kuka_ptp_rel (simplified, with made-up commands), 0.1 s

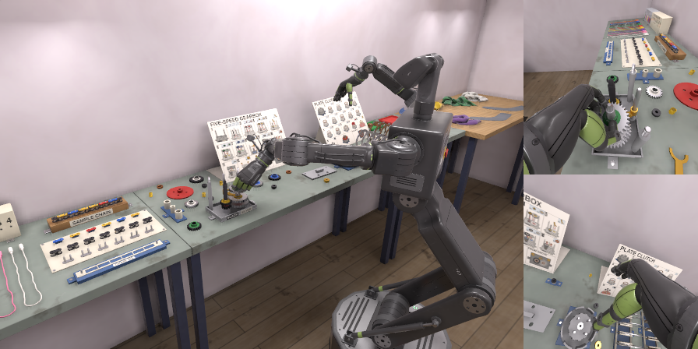R joints 93 78 -57 105 74 -96 55, 457 -431 323, 9 15 -98, 86 -51 0, 96, tips 15 -12 123, 21 106 124, 4 106 125, -13 107 122, -28 104 102. L joints 95 30 -111 82 53 -89 159, 630 263 94, 51 0 -86, 0 -100 0, 10, tips 18 -29 107, 18 -64 108, 6 -45 63, -11 -43 56, -22 -42 51. Torso joints 391. Base. Camera -148 1351 769, 47 -78 -42, -86 -52 -1

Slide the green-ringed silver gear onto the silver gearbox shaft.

L: PTP_REL {A1 -0.61, A2 -0.21, A3 -0.05, A4 -0.55, A5 -0.36, A6 0.42, A7 0.13}
L: GRIP(0.0)
